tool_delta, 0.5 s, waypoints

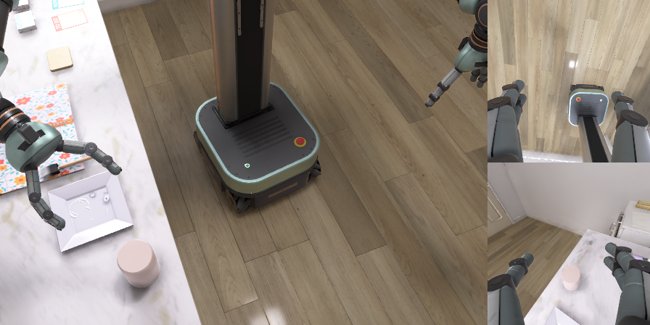R -269 652 364, 72 47 -52, -59 0 -81, 109, tips 0 -63 146, 12 63 147, -12 63 147. L 508 809 735, 0 100 0, -88 0 -47, 126, tips 0 75 145, 12 -74 147, -12 -74 147. Camera 1685, 0 84 55, 100 0 0

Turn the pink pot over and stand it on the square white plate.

R457500523500500500501t500500500i500500500m500500500 L500501549500500500500
